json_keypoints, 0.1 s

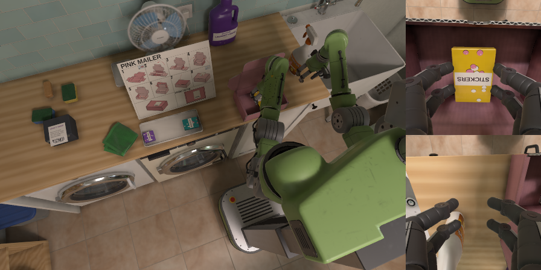R 520 -298 1051, 9 0 -100, 1 100 0, 40, tips 18 -28 146, 18 28 147, -18 28 147, -18 -28 147. L 522 -85 957, 0 1 -100, 1 100 1, 53, tips 18 34 146, 18 -35 146, -18 -35 146, -18 34 146. Base. Camera 45 429 2021, 34 -14 -93, -34 -94 2
{"right": {"points": [509.9, -298.0, 1170.3, 520.2, -327.6, 1050.7, 520.5, -268.0, 1050.8], "thumb": [18.2, -28.0, 146.3], "index": [18.4, 27.6, 146.7], "middle": [-18.4, 28.1, 146.6], "ring": [-18.4, -27.6, 146.5]}, "left": {"points": [521.8, -86.2, 1077.4, 521.7, -49.0, 957.6, 521.3, -121.8, 957.1], "thumb": [18.5, 34.0, 146.3], "index": [18.4, -34.8, 146.4], "middle": [-18.4, -34.6, 146.2], "ring": [-18.4, 34.2, 146.1]}, "base": [0.0, 0.0, 0.000]}

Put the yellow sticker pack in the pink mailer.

{"right": {"points": [509.5, -297.4, 1170.6, 519.8, -327.0, 1051.0, 520.1, -267.5, 1051.1], "thumb": [18.2, -28.1, 146.3], "index": [18.4, 27.6, 146.6], "middle": [-18.4, 28.2, 146.6]}, "left": {"points": [521.3, -84.7, 1052.6, 521.8, -55.3, 932.7, 521.4, -113.2, 932.5], "thumb": [18.5, 22.6, 143.8], "index": [18.4, -17.8, 142.8], "middle": [-18.4, -18.0, 142.5], "ring": [-18.4, 18.2, 142.6]}}
